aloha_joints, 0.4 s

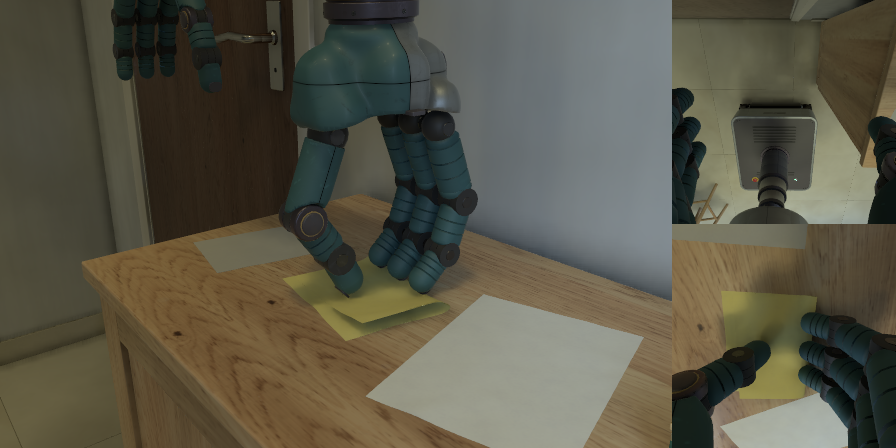R joints 14 52 -29 92 13 29 -34, 634 -549 29, 3 1 -100, 99 -12 3, 34, tips 0 -31 231, 37 32 234, 0 31 235, -37 31 235. L joints -34 52 -17 99 -8 39 119, 651 -59 186, 0 0 -100, 0 -100 0, 202, tips 0 120 232, 37 -117 234, 0 -117 234, -37 -117 234. Torso joints 190. Camera 252 -994 279, 57 75 -34, 80 -60 -2
[-0.595, 0.903, -0.305, 1.723, -0.137, 0.676, 2.070, 1.00, 0.000, 0.120, 0.232, 0.037, -0.117, 0.234, 0.000, -0.117, 0.234, -0.037, -0.117, 0.234, 0.236, 0.906, -0.504, 1.600, 0.230, 0.503, -0.596, 0.17, 0.000, -0.031, 0.231, 0.037, 0.032, 0.234, 0.000, 0.031, 0.235, -0.037, 0.031, 0.235, 0.190]

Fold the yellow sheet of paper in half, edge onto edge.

[-0.596, 0.905, -0.305, 1.718, -0.137, 0.680, 2.071, 1.00, 0.000, 0.120, 0.232, 0.037, -0.117, 0.234, 0.000, -0.117, 0.234, -0.037, -0.117, 0.234, 0.213, 0.949, -0.535, 1.550, 0.217, 0.561, -0.558, 0.18, 0.000, -0.034, 0.232, 0.037, 0.031, 0.235, 0.000, 0.031, 0.235, -0.037, 0.031, 0.235, 0.190]
